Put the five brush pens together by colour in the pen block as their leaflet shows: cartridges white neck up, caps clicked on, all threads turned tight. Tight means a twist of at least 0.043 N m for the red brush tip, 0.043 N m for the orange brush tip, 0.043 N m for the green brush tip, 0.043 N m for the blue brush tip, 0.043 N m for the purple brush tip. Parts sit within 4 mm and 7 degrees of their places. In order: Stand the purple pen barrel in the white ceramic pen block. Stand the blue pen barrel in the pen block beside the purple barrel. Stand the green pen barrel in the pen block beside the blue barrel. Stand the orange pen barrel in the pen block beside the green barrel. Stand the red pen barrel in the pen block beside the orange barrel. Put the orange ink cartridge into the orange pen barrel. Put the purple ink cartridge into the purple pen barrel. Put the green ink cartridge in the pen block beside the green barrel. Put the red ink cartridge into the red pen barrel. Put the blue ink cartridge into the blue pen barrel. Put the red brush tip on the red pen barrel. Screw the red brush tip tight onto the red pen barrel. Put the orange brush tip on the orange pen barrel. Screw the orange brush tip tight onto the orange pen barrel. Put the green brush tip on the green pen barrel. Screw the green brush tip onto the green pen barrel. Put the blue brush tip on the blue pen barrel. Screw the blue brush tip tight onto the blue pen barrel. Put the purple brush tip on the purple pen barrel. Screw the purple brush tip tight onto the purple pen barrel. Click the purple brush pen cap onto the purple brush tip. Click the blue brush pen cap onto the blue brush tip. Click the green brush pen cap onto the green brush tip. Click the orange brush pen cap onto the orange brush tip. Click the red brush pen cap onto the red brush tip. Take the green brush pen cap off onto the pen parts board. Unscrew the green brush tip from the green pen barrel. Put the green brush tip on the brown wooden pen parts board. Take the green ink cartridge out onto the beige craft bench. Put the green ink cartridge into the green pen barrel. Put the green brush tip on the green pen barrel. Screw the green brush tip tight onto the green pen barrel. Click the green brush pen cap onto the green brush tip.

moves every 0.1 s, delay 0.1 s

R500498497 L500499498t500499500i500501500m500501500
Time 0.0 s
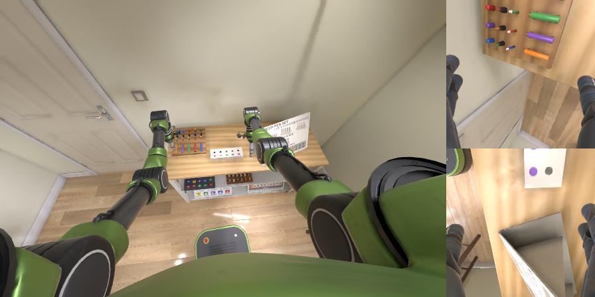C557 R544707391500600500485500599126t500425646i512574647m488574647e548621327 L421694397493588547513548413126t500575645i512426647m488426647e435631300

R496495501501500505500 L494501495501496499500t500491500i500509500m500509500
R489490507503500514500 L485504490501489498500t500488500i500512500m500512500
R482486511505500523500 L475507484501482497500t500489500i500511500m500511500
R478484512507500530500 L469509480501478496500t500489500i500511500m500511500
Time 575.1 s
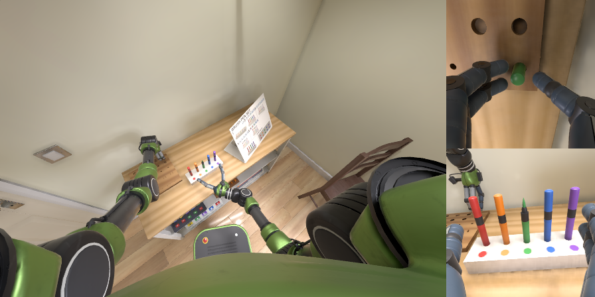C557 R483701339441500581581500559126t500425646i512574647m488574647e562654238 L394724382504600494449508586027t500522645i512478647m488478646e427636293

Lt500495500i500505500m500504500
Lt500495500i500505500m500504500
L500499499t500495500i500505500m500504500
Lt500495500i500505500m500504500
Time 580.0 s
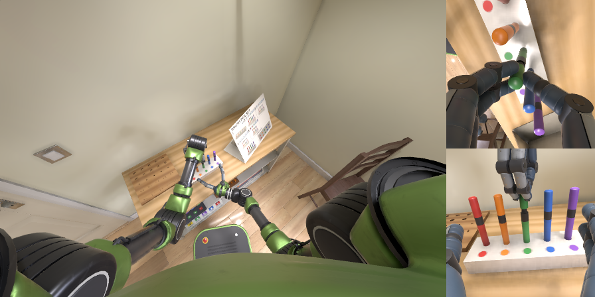C557 R483701339441500581581500559126t500425646i512574647m488574647e561655239 L469697361500600491481509598003t500510645i512490647m488489646e452652266

L500507499
L500506499
L500506499t500489495i500511495m500509497
L500507498t500487494i500512495m500510497
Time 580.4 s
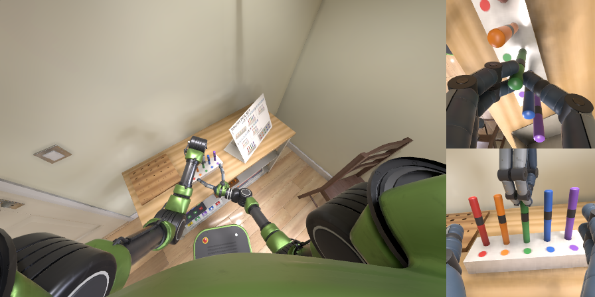C557 R483701339441500581581500559126t500425646i512574647m488574647e561654239 L469700362500600491481509598003t500509645i512490647m488489645e452652266

Lt500485493i500513494m500511496
L499506498t500485493i500514494m500512495
hold
hold
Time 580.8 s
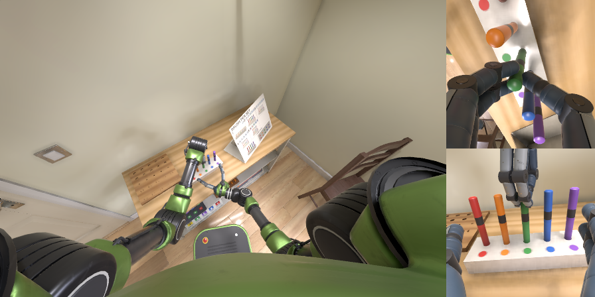C556 R483701340441500581581500559126t500425646i512574647m488574647e561655239 L469700362500600491481509598002t500509644i512490646m488489645e451652266

hold
L500502498
L500500498t500489495i500511496m500509497
L500500498t500496499i500504499m500503499
Lt500501500i500499500m500499500
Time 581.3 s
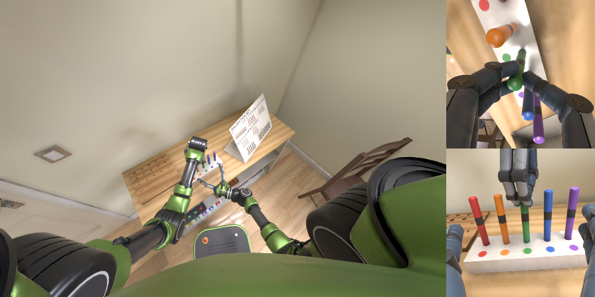C556 R483701340441500581581500559126t500425646i512574647m488574647e561655239 L469700362500600491481509598002t500509644i512490646m488489646e452652266

Lt500502500i500498500m500498500
Lt500503500i500497500m500497500
Lt500504500i500496500m500496500
Lt500509500i500491500m500491500
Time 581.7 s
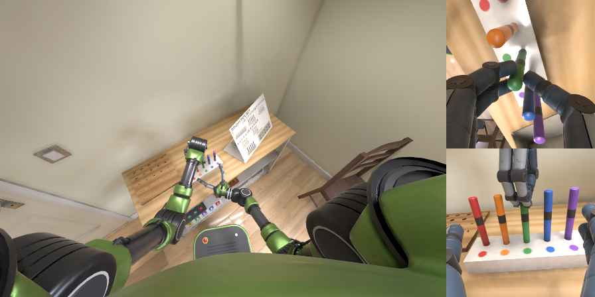C557 R483701339441500581581500559126t500425646i512574647m488574647e561655239 L469700362500600491481509598008t500512645i512487646m488486646e452652266

Li500492500m500491501
Lt500506501i500495500m500496501
Li500499500m500500501
L500497499t500506500i500495500m500497500
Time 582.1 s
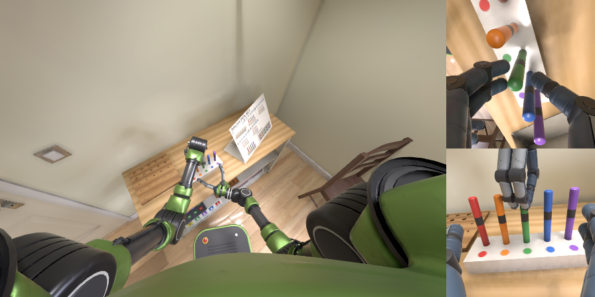C557 R483701339441500581581500559126t500425646i512574647m488574647e561655239 L469701361500600491481509598024t500520645i512480646m488478647e452652266

L500491499t500508500i500492500m500493500
L500483499t500507500i500493500
L501474497m500496500
L503469494
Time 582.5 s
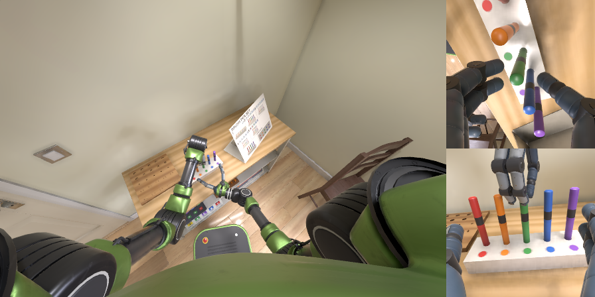C557 R483701339441500581581500559126t500425646i512574647m488574647e561654239 L469697361500600491481509598038t500528645i512473647m488473647e452652266

L510468486
L516470477
L519475472
L519481472
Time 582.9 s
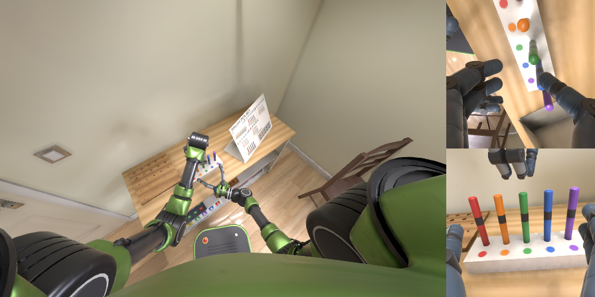C557 R483701339441500581581500559126t500425646i512574647m488574647e561654239 L472687357500600491481509598039t500529645i512472647m488472647e452652264

L517486476
L514490481
L508494488
hold
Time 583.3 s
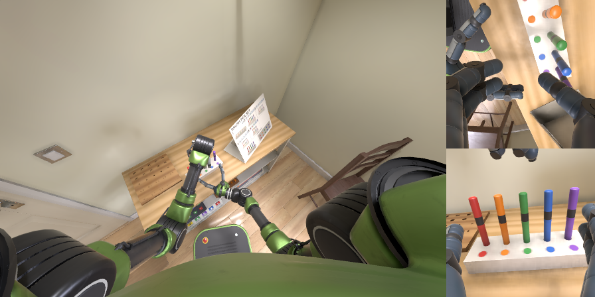C557 R483701339441500581581500559126t500425646i512574647m488574647e561655239 L479681349500600491481508598039t500529645i512472647m488472647e453653260

hold
hold
hold
hold
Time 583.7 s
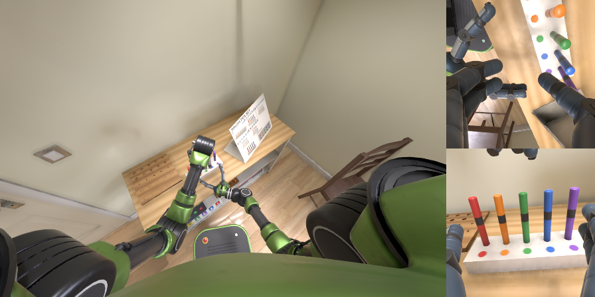C557 R483701339441500581581500559126t500425646i512574647m488574647e561655239 L479680347500600491481509598039t500529645i512472647m488472647e453653260

hold
hold
hold
hold
